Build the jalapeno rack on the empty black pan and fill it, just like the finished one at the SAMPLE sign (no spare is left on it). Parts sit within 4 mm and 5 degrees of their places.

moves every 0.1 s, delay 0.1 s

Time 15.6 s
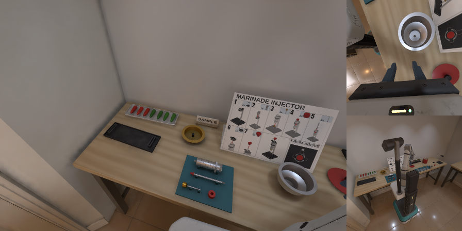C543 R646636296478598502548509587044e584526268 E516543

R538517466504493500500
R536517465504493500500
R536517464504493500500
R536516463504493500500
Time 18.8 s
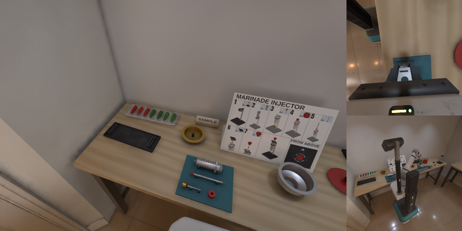C543 R672662270476597508533501594028e615546259 E516543

R500500500
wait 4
R500494500
R499486501
R495476503500501499500
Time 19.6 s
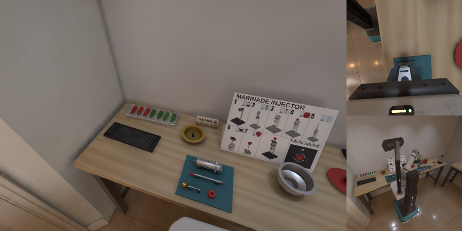C543 R672661270476597508533501594028e614544258 E516543

R489470507500502499500
R479467514499504499500
R470467521497506499500
R464469525497507498500
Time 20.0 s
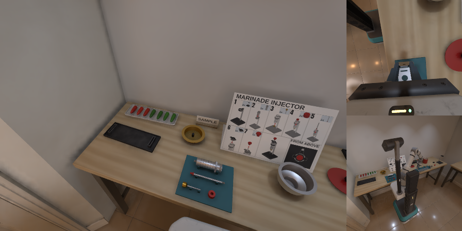C543 R666648275478597507538501593028e601534261 E516543

R462471526498507498500
R461475526498506499500
R459479527498504499500
R458485528498502499500
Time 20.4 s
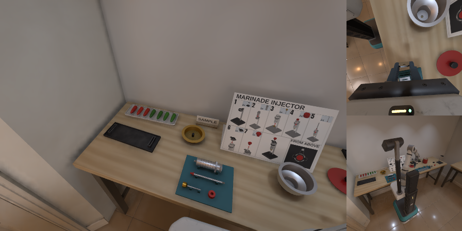C543 R649636286482598505546504589028e583525263 E516543

R457489528499500499500
R456494529500498499500
R454498529500497499500
R453500530500497499500
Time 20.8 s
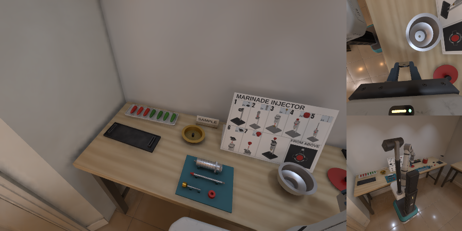C543 R630632298484599503546504589028e569520264 E516543

R453500530500497498500
R454499530500497498500
R453499529499496499500
R454500530499496499500
